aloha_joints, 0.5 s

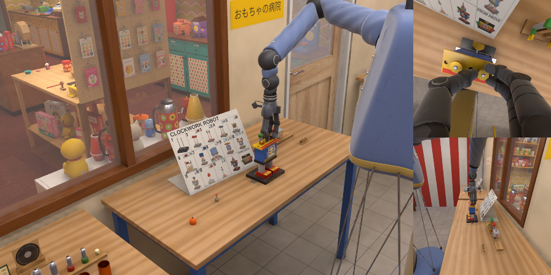R joints 102 48 -124 127 -66 -8 -101, 574 -264 198, 1 0 -100, -8 -100 0, 13, tips 0 -20 176, 15 13 177, -15 18 178. Torso joints 886. Base. Camera 20 1373 1000, 43 -80 -42, -89 -46 -5
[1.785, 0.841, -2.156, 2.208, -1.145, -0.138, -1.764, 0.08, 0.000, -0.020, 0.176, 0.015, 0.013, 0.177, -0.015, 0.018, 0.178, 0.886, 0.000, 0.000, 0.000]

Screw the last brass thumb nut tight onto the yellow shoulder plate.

[1.757, 0.851, -2.119, 2.203, -1.169, -0.143, -0.832, 0.00, 0.000, -0.008, 0.171, 0.015, 0.003, 0.174, -0.015, 0.005, 0.173, 0.887, 0.000, 0.000, 0.001]
